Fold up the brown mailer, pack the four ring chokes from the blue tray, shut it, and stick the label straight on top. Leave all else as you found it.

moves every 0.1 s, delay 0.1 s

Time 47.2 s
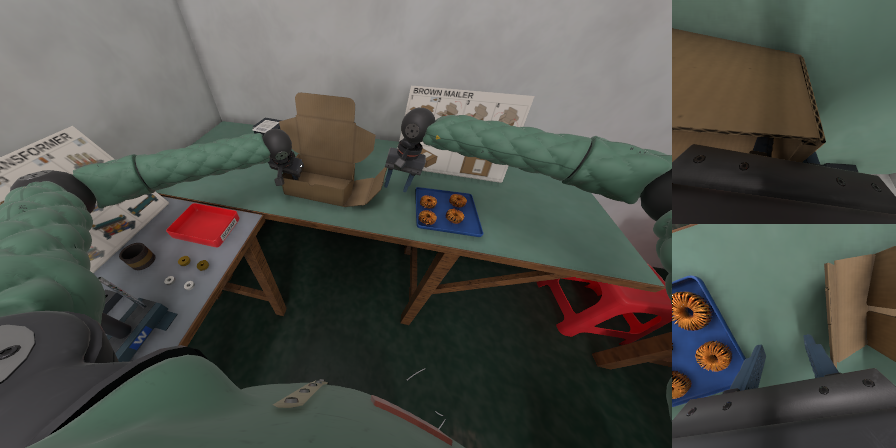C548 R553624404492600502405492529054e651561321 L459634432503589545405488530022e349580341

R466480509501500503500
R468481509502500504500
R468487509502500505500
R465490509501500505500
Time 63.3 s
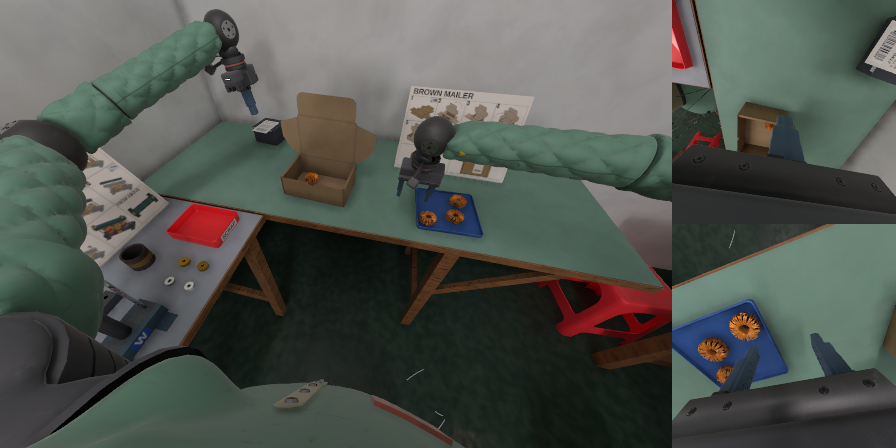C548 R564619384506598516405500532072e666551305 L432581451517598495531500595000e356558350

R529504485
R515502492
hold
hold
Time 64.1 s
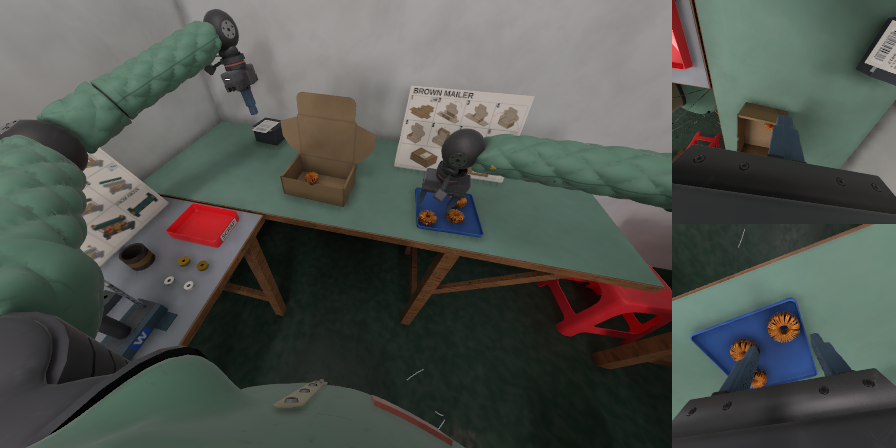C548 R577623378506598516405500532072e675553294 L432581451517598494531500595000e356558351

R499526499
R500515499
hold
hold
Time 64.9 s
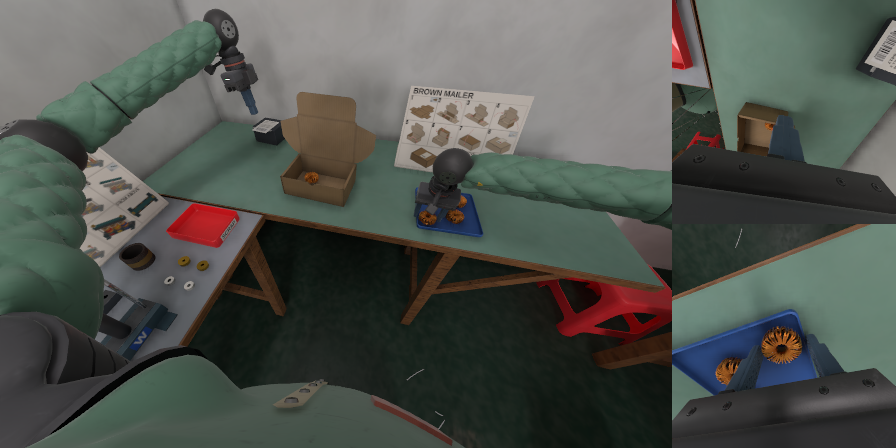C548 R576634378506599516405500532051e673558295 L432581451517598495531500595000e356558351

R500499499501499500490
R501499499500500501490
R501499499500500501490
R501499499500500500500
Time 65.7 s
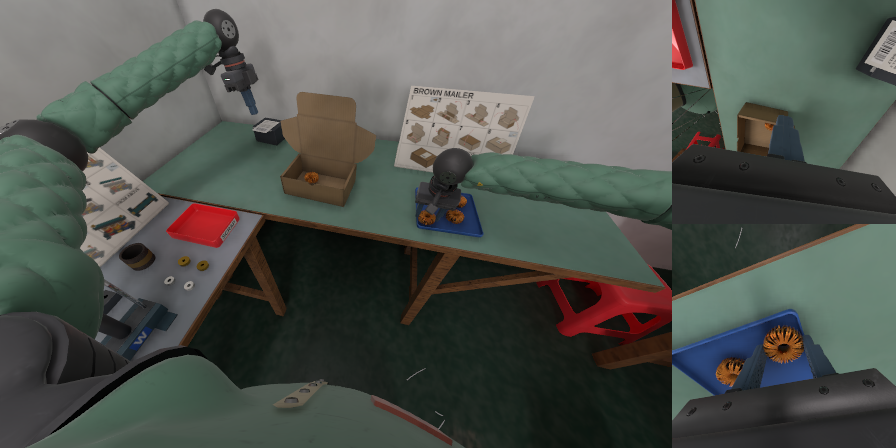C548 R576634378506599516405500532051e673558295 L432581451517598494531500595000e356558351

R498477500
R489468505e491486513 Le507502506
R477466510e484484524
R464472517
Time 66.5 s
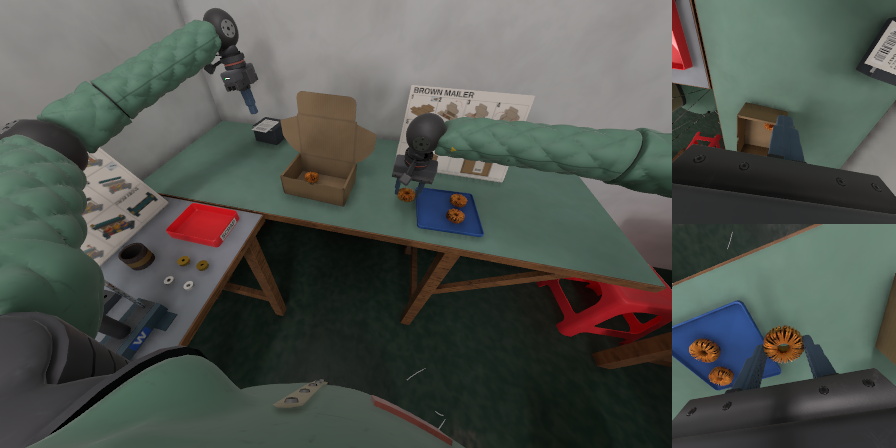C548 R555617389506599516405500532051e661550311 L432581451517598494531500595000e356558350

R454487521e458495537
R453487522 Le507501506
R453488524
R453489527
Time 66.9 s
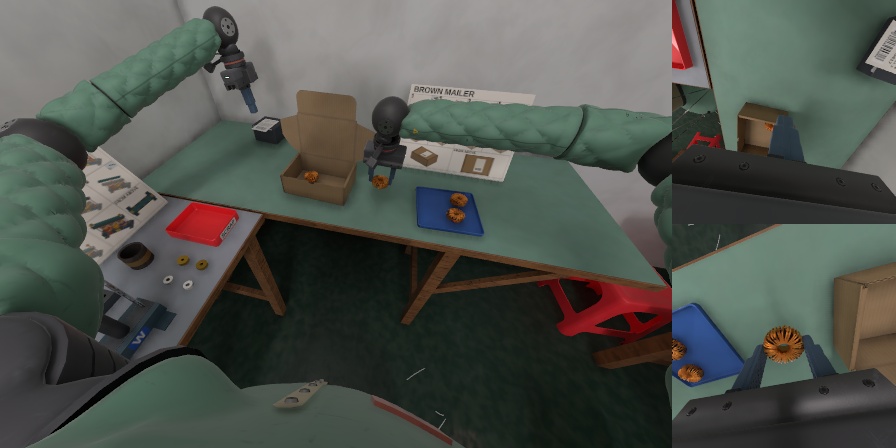C548 R535612399506599516405501532051e644547327 L432580451517598494531500595000e356558350

R456492528
R457493531
R458495533
R460499533
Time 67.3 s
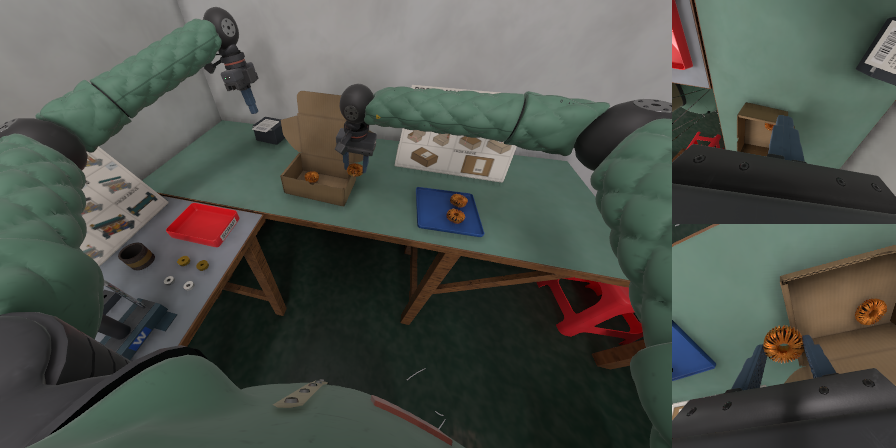C548 R516610412506599516405501532051e625546339 L432581450517598494531500595000e356558350

R463504532
R473519525
R485535514
R495544505
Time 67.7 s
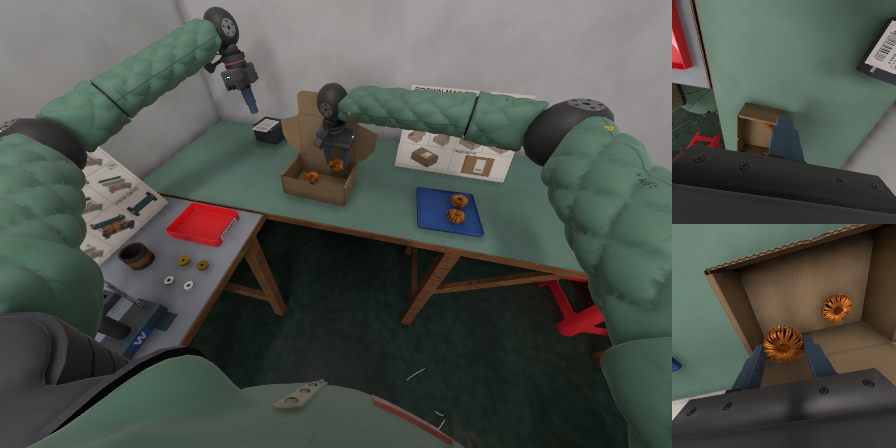C548 R502615424506599516405501532051e607549347 L433581450517598494531500595000e357558350

R500544501
R502533499
R501521498
R500509498
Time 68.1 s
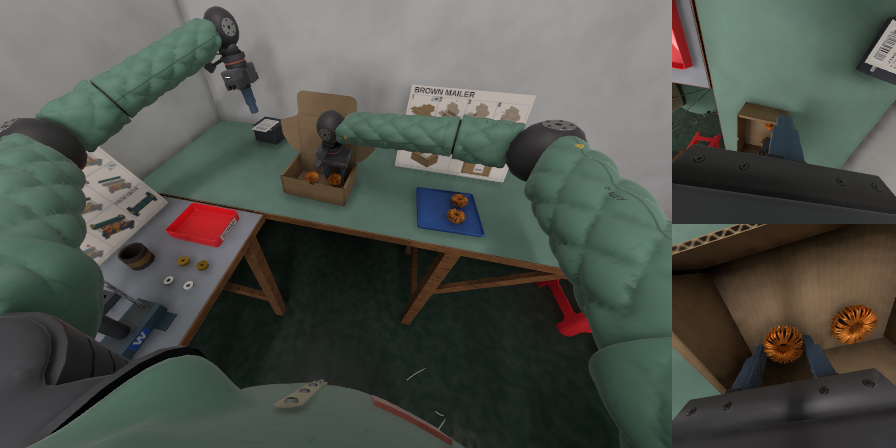C548 R501632425506599516405500532051e604558348 L433580450517598494531500595000e356558350

hold
hold
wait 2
R501498499
R501498499500500500517
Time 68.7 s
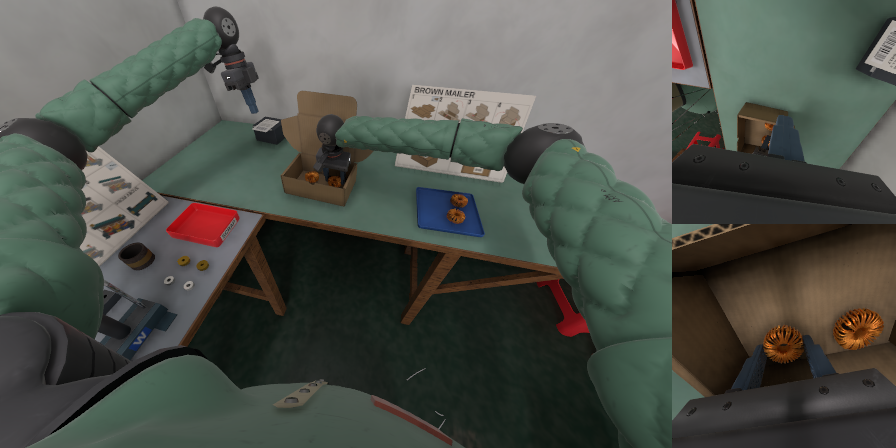C548 R501634425506599516405500532051e604560348 L433580450517598494531500595000e357558350

hold
hold
hold
R501493499
R501482499
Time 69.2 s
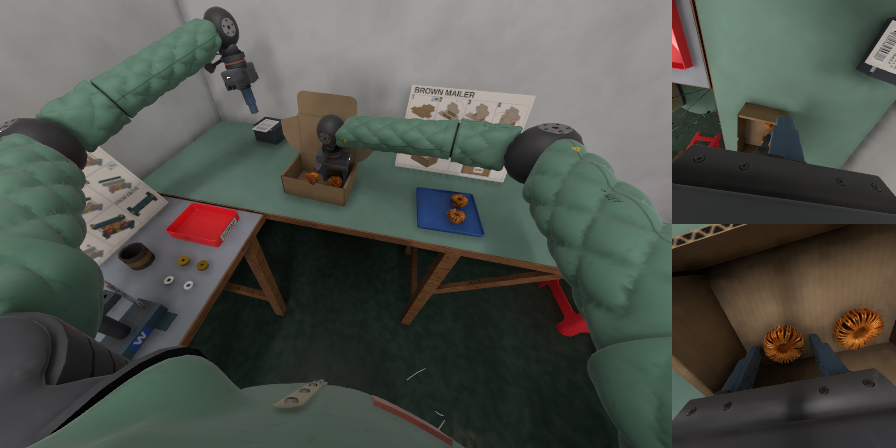C548 R501634425506599516405500532068e604560348 L433580450517598494531500595000e357558350

R501467499
R501453498
R509451492500500500504
R523460483
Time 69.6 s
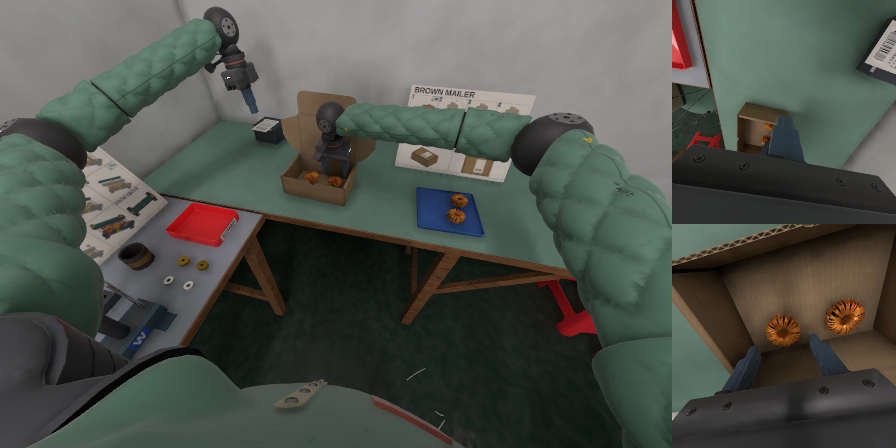C548 R501622425506599516405500532068e605553348 L433580450517598494531500595000e356558350

R536476475
R543488470
R547496468
R549499469
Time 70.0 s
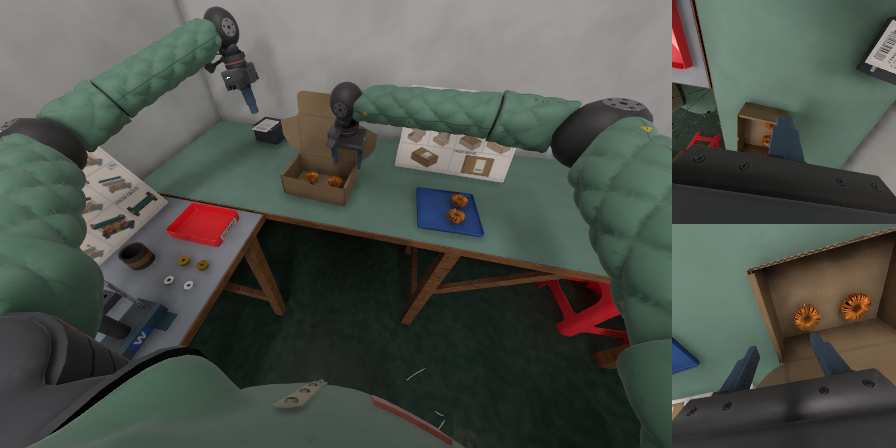C548 R514610416506598517405500532072e620547342 L433580450517598495531500595000e357558350

R549501472
R550503474
R551505476
R551506478
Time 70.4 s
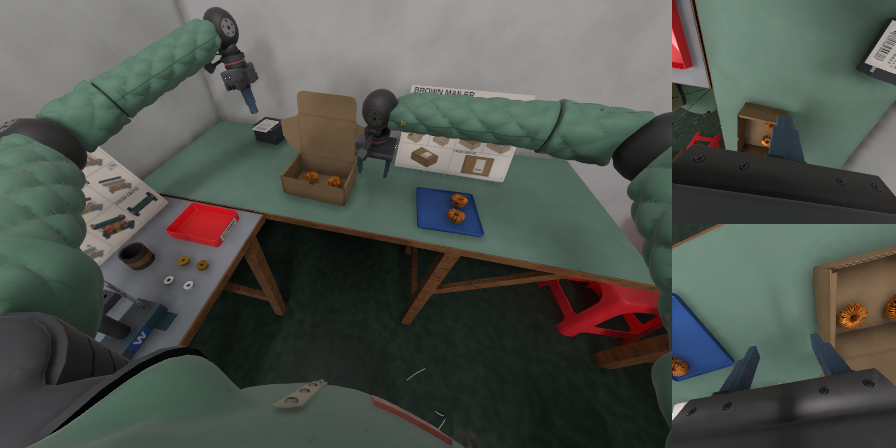C548 R535611404506598517405500532072e640547330 L432580450517598495531500595000e356558350

R553507479
R553507479500500500500e536505467
R553507479e534505466
R553507479e535507463
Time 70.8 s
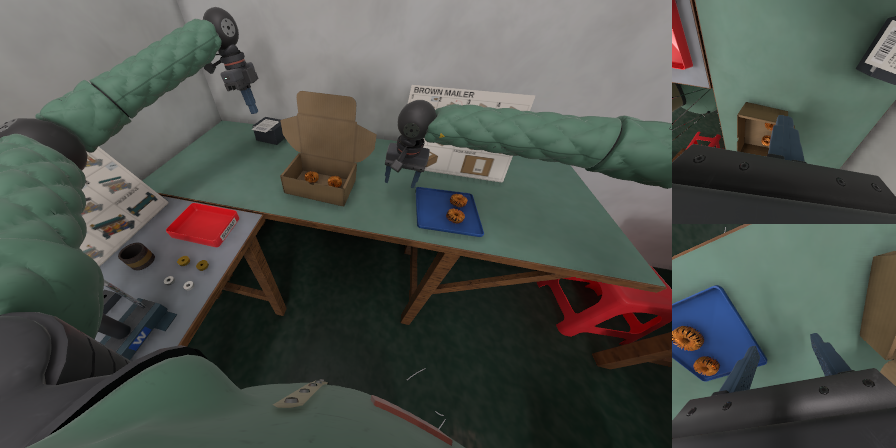C548 R556614396506598517405500532072e657549315 L432580451517598495531500595000e356558350

R552507479e531506463 Le506498505
R552508478e530507462
R552507479e527506460 Le507507505
R552506480e526504460
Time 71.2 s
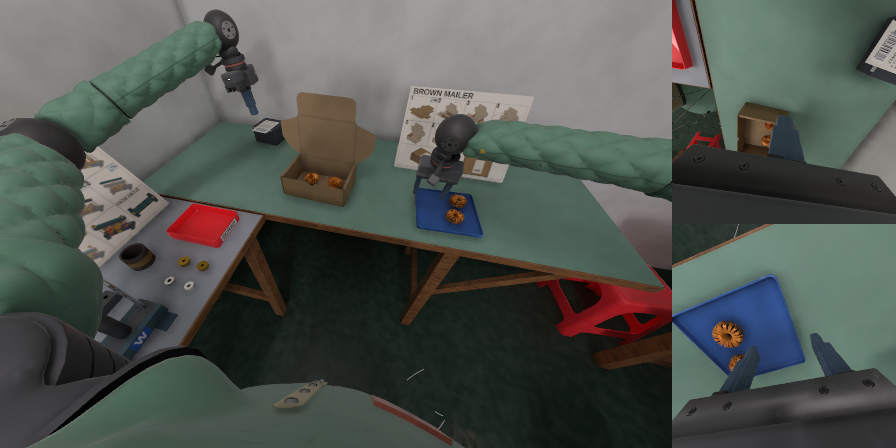C548 R578619387506598517405500532072e672551298 L432581451517598494531500595000e355557350

R546506481
R536504485
R522502491
R510500496
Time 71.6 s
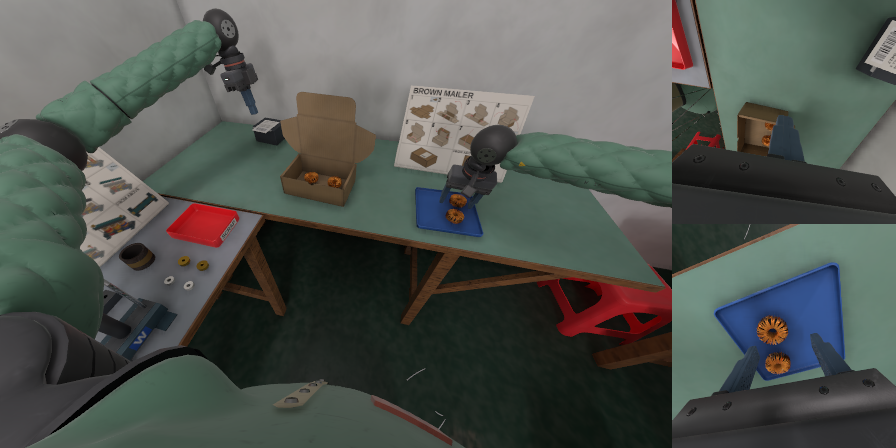C548 R596621380506598517405500532072e682552281 L432581451517598495531500595000e355558351

hold
hold
hold
hold
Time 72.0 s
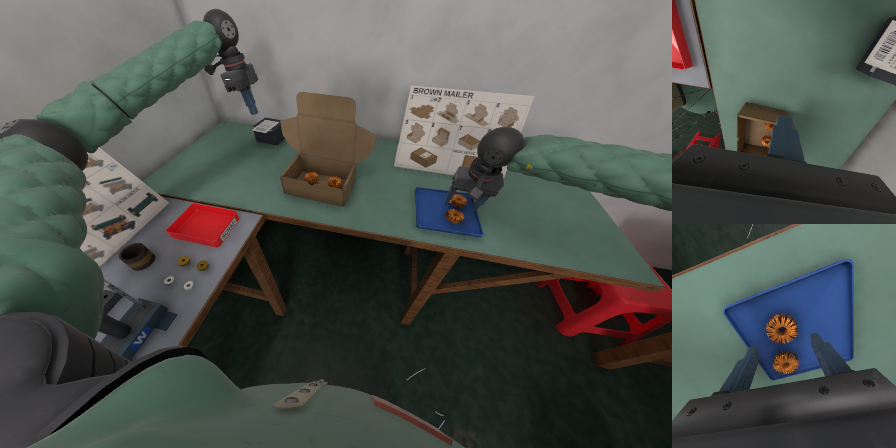C548 R599622379506598516405500532072e683552279 L432581451517598494531500595000e356558351

R499511501
R497524503
R497530503
R499526502
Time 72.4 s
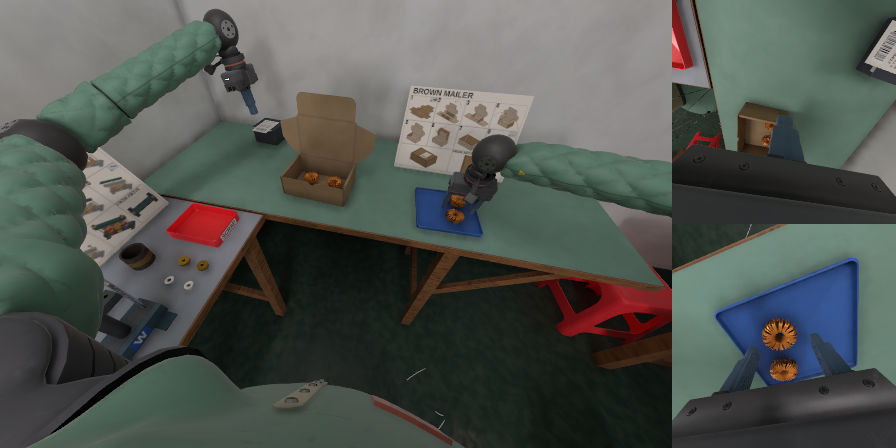C548 R598626380506599516405500532072e682554281 L432581451517598495531500595000e355558351

R500515499
hold
hold
R500498499500500500460
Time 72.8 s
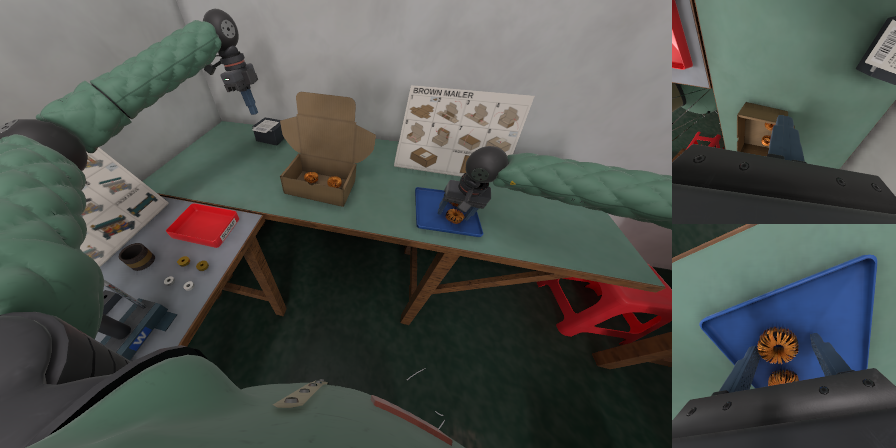C548 R598634380506598516405500532072e681558281 L432581451517598494531500595000e355558350

R500499500500500500460
R500499500500500500460
R501499499500500500460
R501499498500500500460
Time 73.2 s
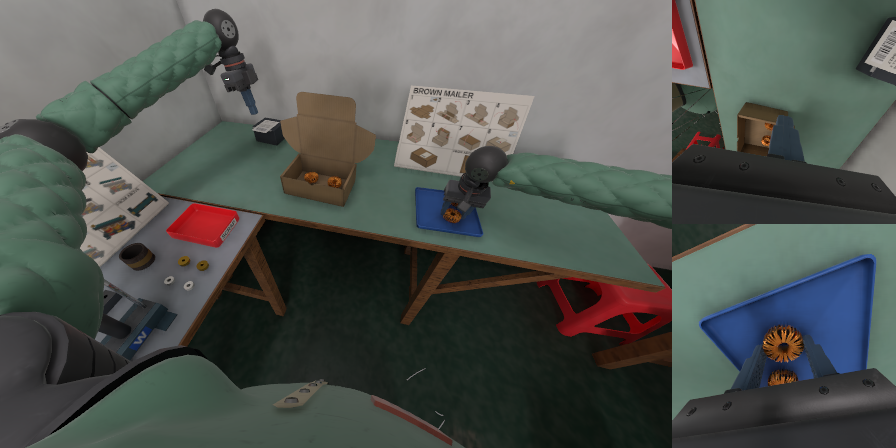C548 R598634381506599516405500532052e681558282 L432581451517598494531500595000e355558351

R501499498500500500490
R500499499500500500490
R500499499500500500490
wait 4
R501487499e499494503
R499476500e498490505
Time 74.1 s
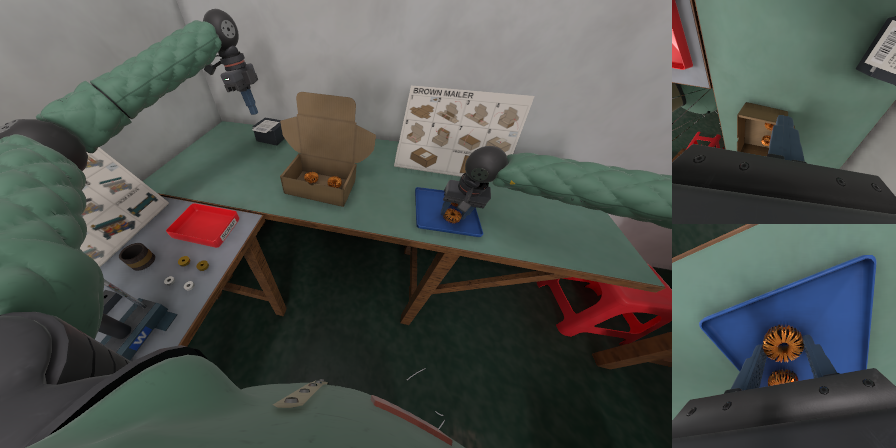C548 R598634380506599516405500532052e681558282 L432581451517598494531500595000e355558351

R487467505e493487515
R472469509
R460473515
R451483518
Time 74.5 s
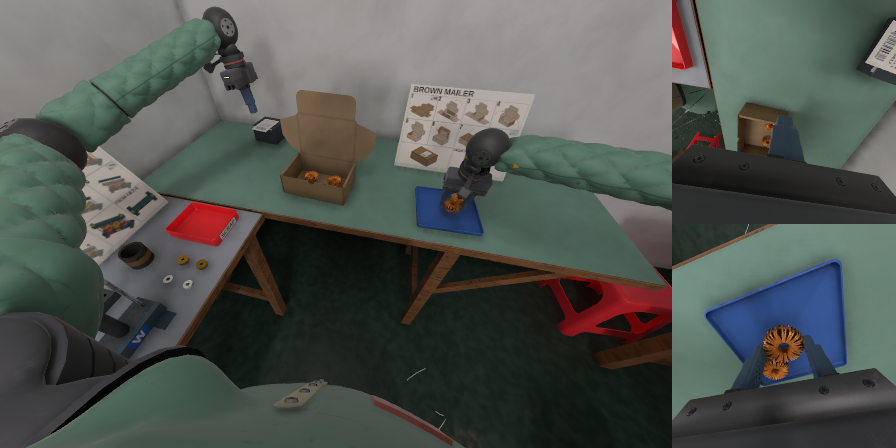C548 R594624382506598516405500532052e679551286 L432580451517598494531500595000e355558351

R448490518
R447490519
R448489518501500501500e463496545
R448490518
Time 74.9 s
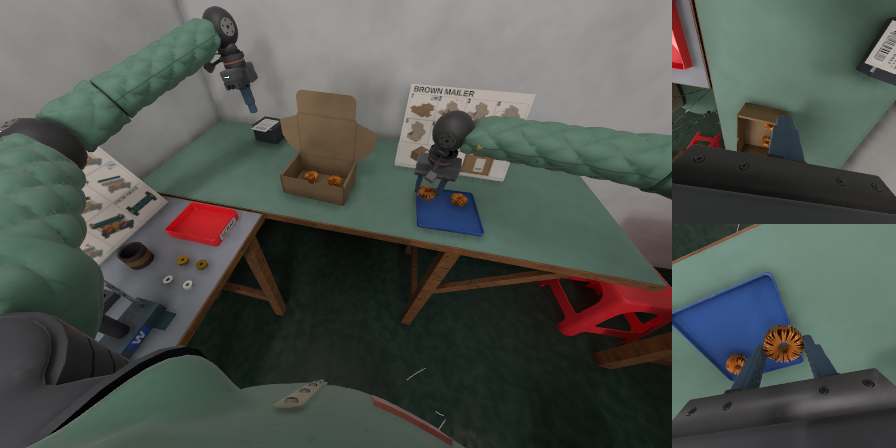C548 R571617391506599516405501532052e667550304 L432580451517598494531500595000e356558350

R448489518
R448490518
R449489519
R449489518
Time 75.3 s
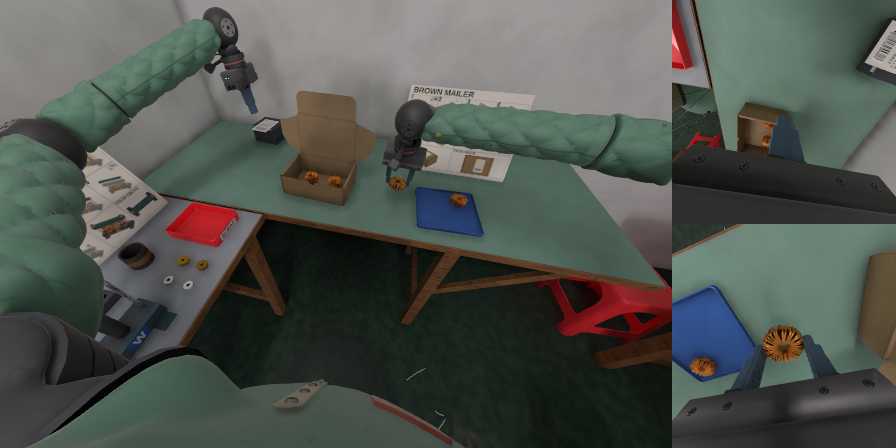C548 R552614398506599516405500532052e651548321 L432580451517598495531500595000e356558350

R449490517
R447492516
R447493515
R445495513
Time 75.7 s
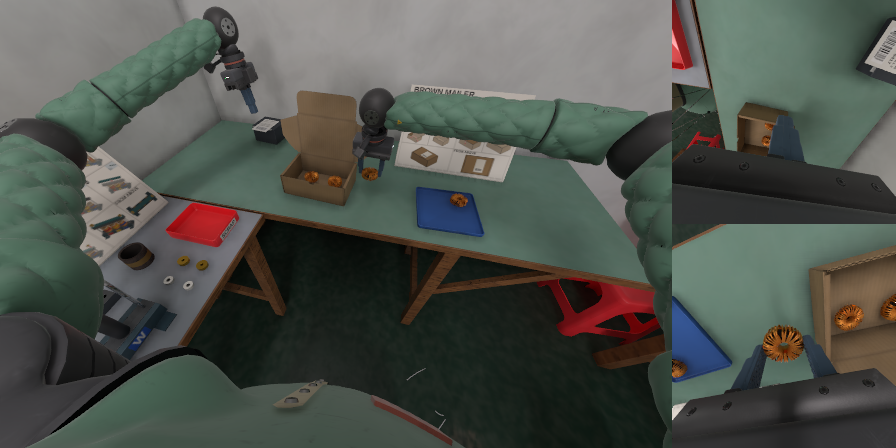C548 R527610407506599516405500532052e633547334 L432580450517598494531500595000e356558350

R446496512
R446497511
R446497510
R446498510
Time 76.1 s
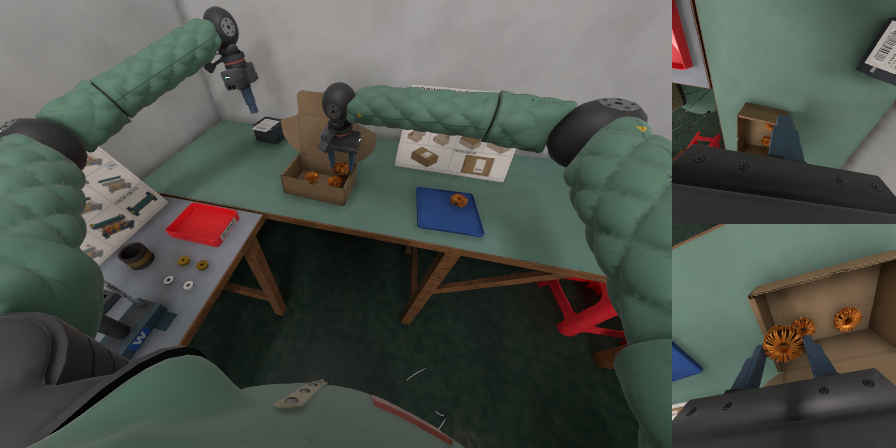C548 R507610412506599516405500532052e613547345 L432580450517598494531500595000e356558350

R446499511
R447502510
R458517507
R473533505
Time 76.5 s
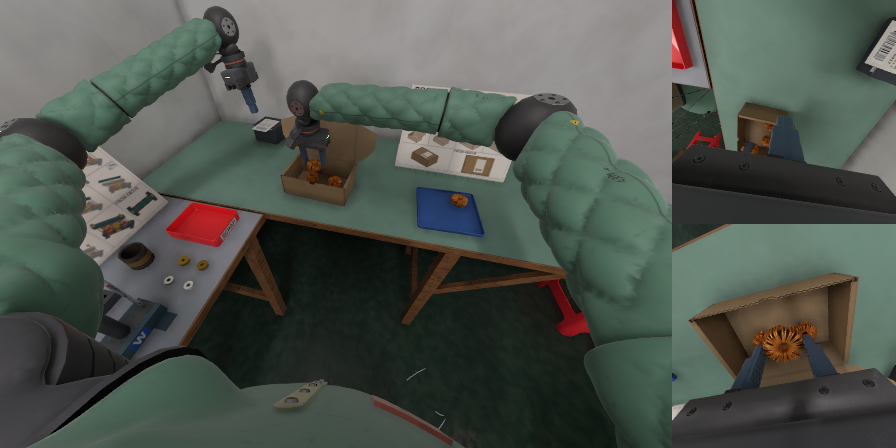C548 R484610417506599516405500532052e591548352 L433580450517598494531500595000e357558350

R489544502
R499543500
R502535499
R501522498
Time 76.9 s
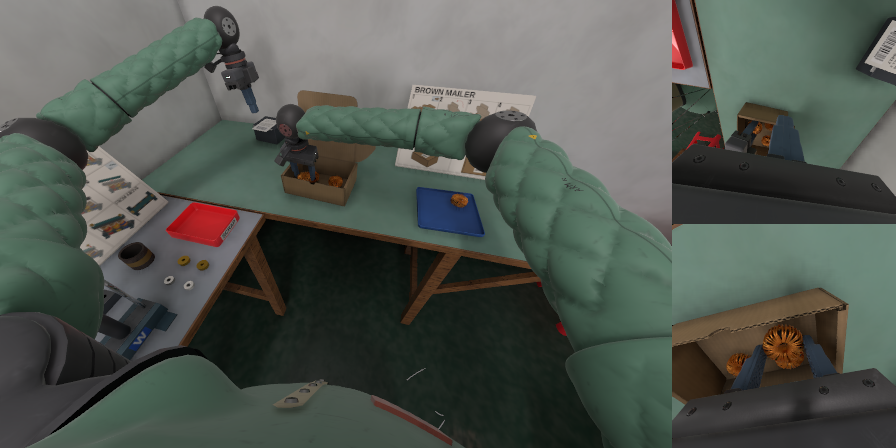C548 R474627419506598516405500532052e584557353 L433580450517598494531500595000e357558350

R500510498
R500502498
hold
hold
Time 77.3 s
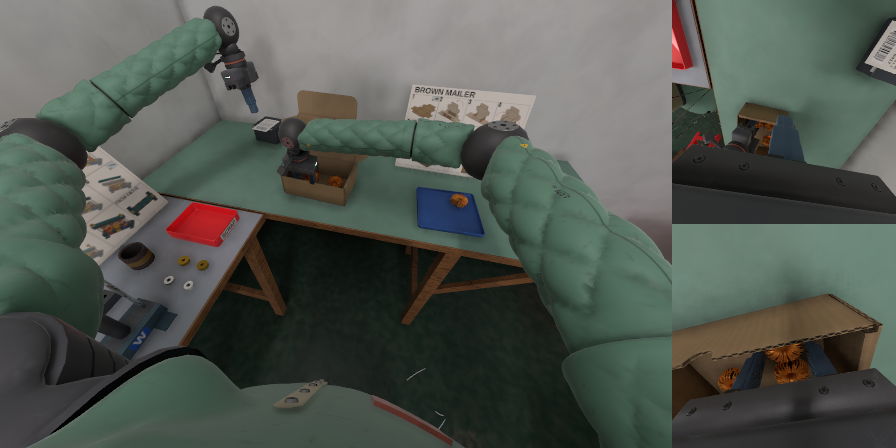C548 R474634419506598517405500532052e583560353 L433580450517598495531500595000e357558350

R501498499500500500516
hold
hold
hold
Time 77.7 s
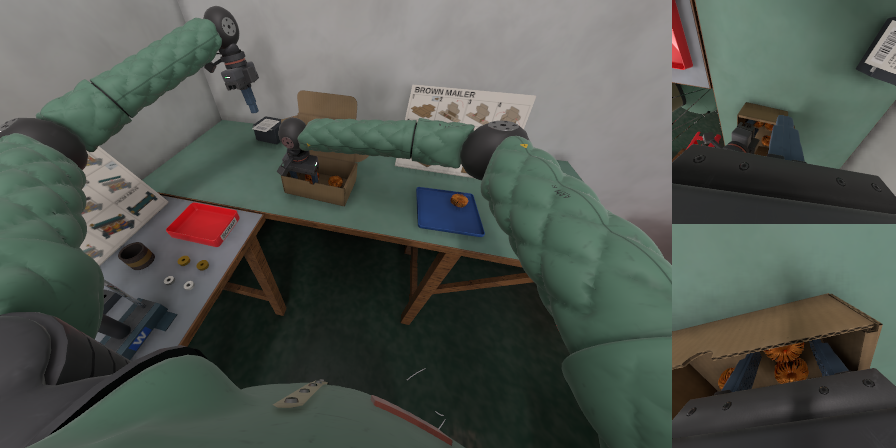C548 R474634419506598517405500532068e583560353 L433580450517598494531500595000e357558350

R501497498
R501487499
R501474499
R501458499
R505449498500500500504
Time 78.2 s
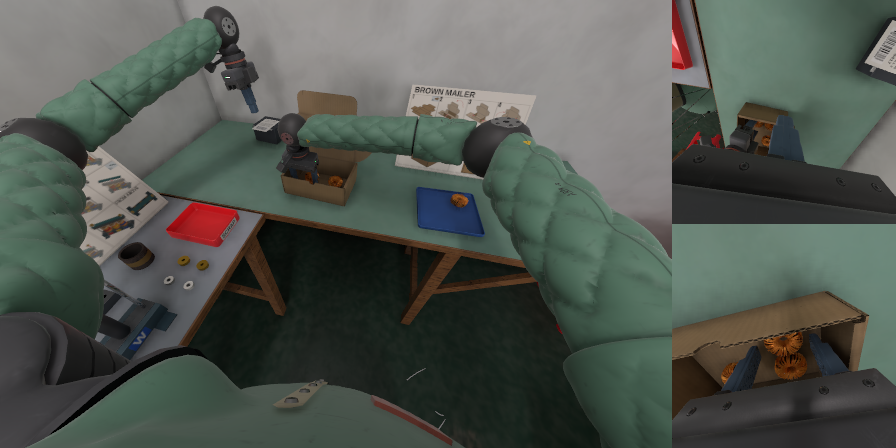C548 R474629419505598516405500532068e584558353 L433580450517598494531500595000e357558350

R521455496
R538471495
R551485494
R556493493
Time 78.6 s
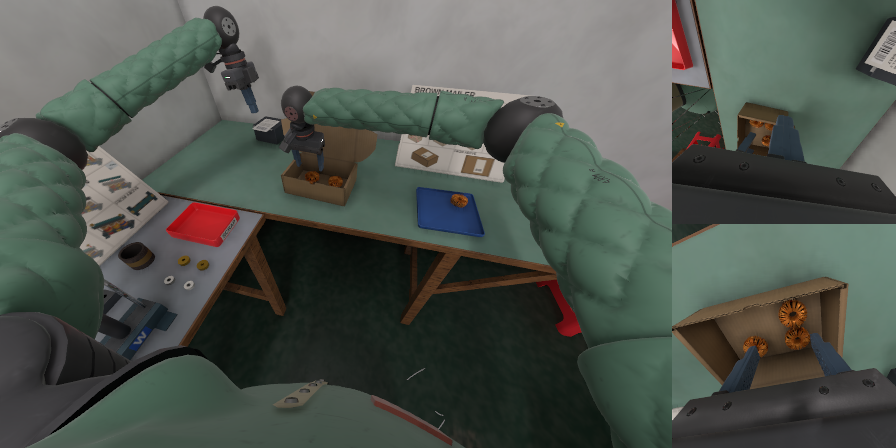C548 R482612418506598517405500532072e593549351 L433580450517598495531500595000e357558350

R558496492
R557497492
R557497492
R557497491
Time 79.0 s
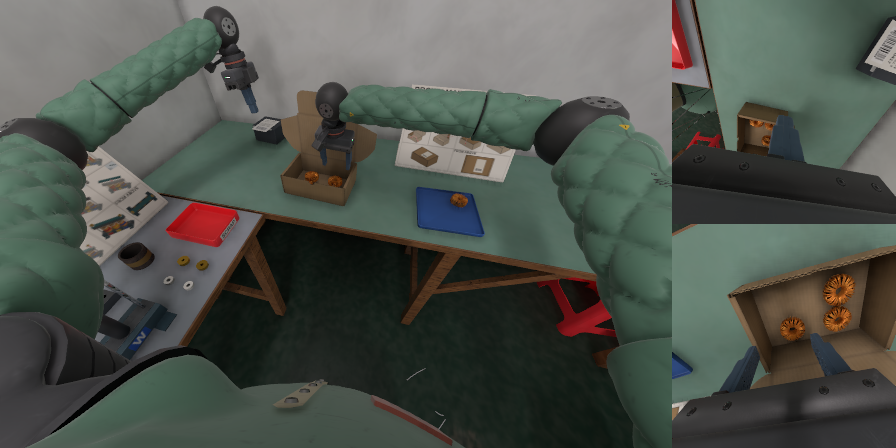C548 R505610415505598517405500532072e613547345 L433580450517598494531500595000e356558350

R559498491
R557500490
R557502490
R556503489e536503476
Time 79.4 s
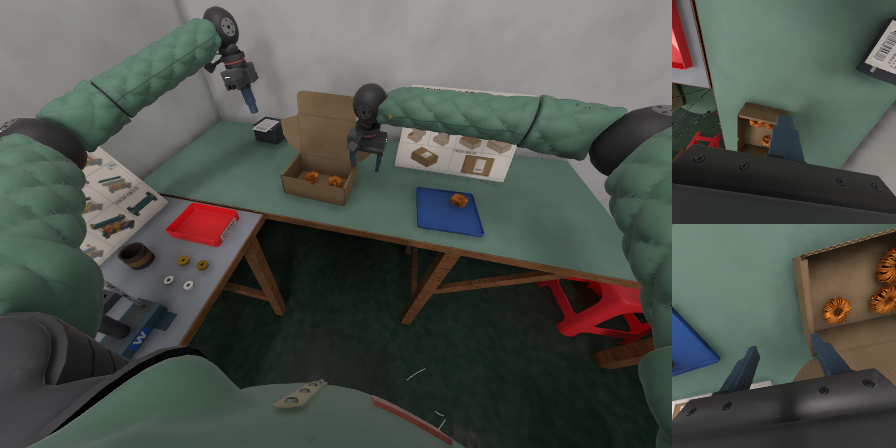C548 R526610413505598517405500532072e633547334 L433580450517598495531500595000e356558350

R556504489
R558505489
R557507489
R557507490
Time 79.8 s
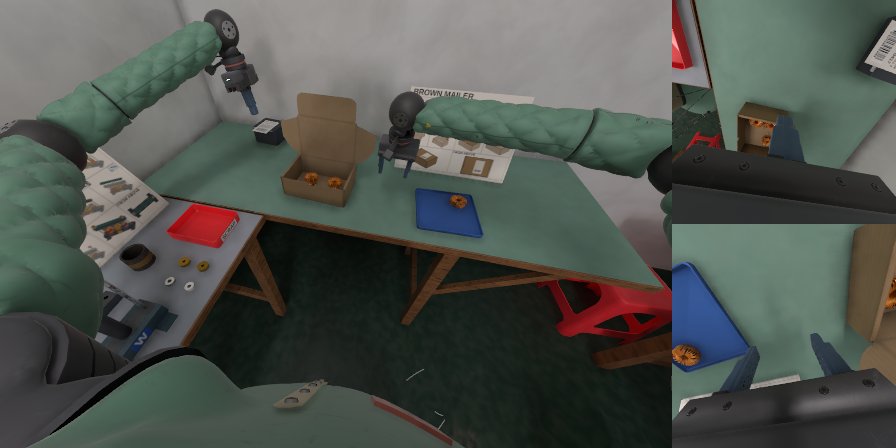C548 R549613408505598517405500532072e650549322 L432581450517598495531500595000e356558350

R556507491
R557507492
R556507492e525505472
R557507492e523505472
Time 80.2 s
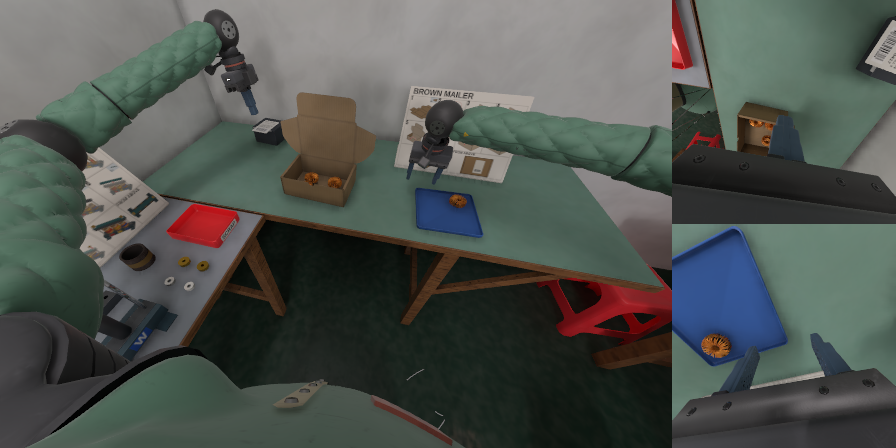C548 R576617404505598516405500532072e664552308 L432581451517598495531500595000e356558350

R557507492e522505471
R556507492e519505473
R545505493
R531503494
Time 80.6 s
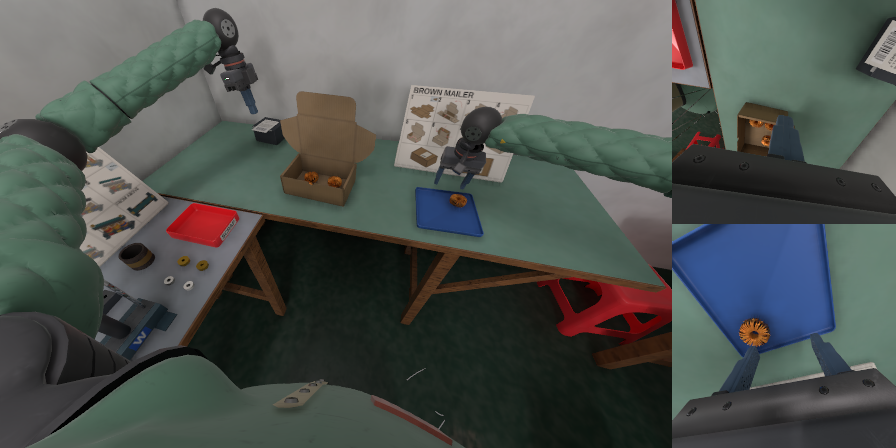C548 R599620401505599516405500532072e675552293 L432581451517598495531500595000e355558350

R517502497
R506500499
hold
hold
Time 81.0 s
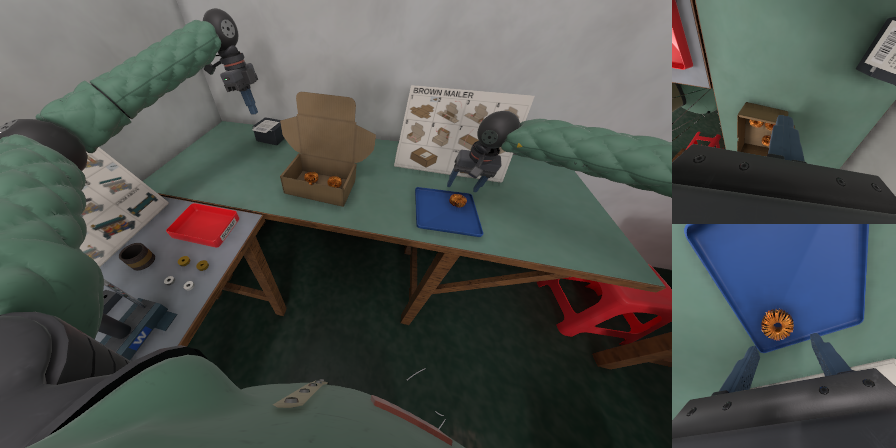C548 R608622400505599516405500532072e678552288 L432581451517598495531500595000e355558351

hold
hold
R500511495
R499523493
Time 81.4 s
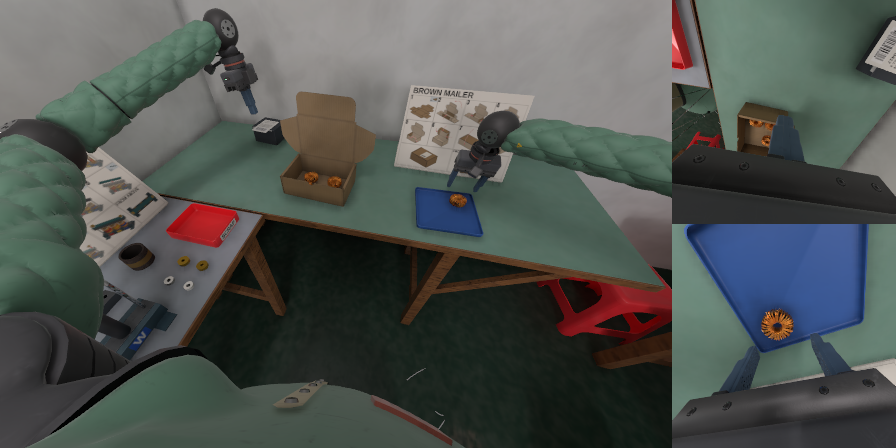C548 R608621400506599516405500532072e678552288 L432581451517598494531500595000e355558350

R499529494
R499526497
R500516498
hold
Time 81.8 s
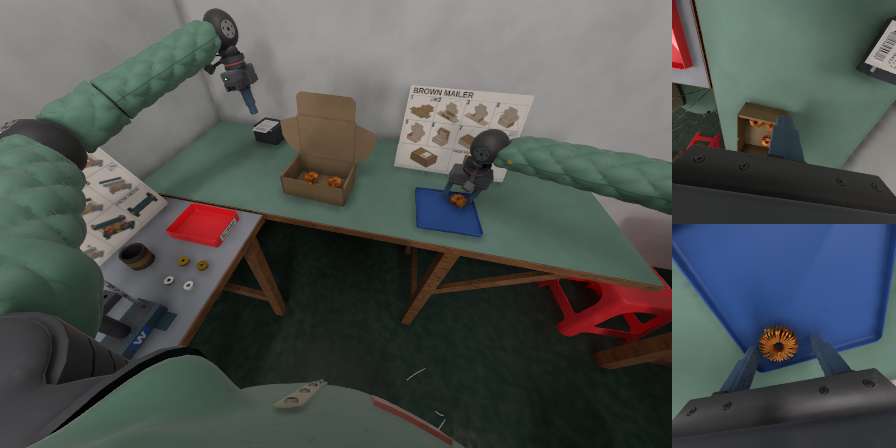C548 R607633399506599516405500532072e678557288 L432581451517598494531500595000e355558350

hold
R500498498500500500460
R500499499500500500460
R501499499500500500460
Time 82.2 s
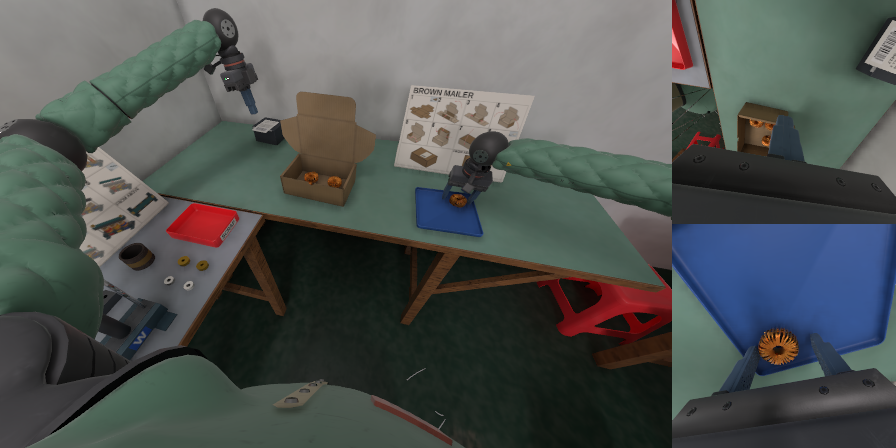C548 R607634398506599516405500532072e678558288 L432581451517598495531500595000e355558350

R501499499501500500460
R501499499501500500460
R500499499500500500490
R500499499500500500490
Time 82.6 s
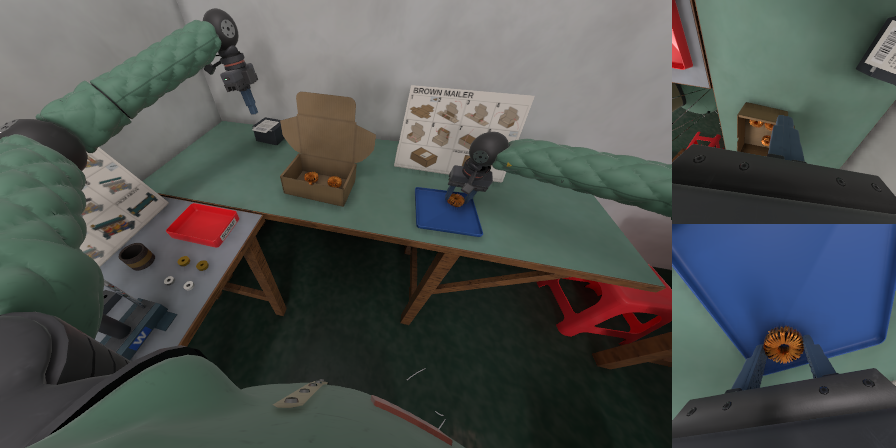C548 R607634399506598517405500532051e678558288 L432581451517598494531500595000e355558350

R501499499500500500490
R501499499
hold
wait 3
R500487499
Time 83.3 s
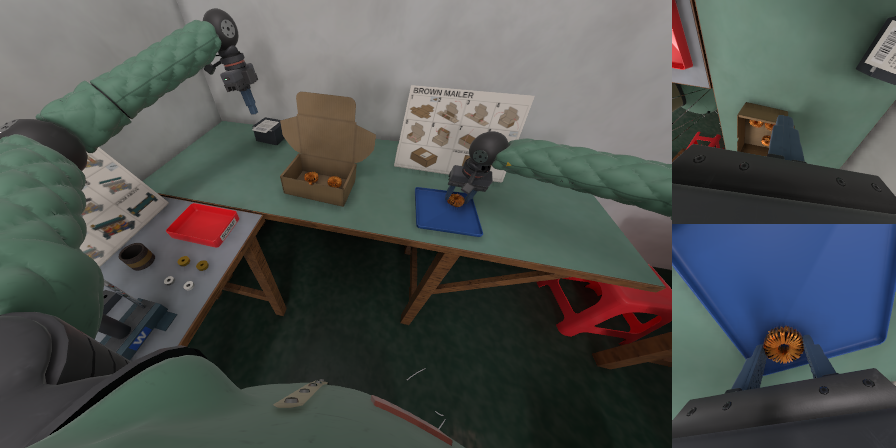C548 R607634399506598516405500532051e678558288 L432581451517598494531500595000e355558350

R498475499
R485466502e492487514
R469467504
R453474507
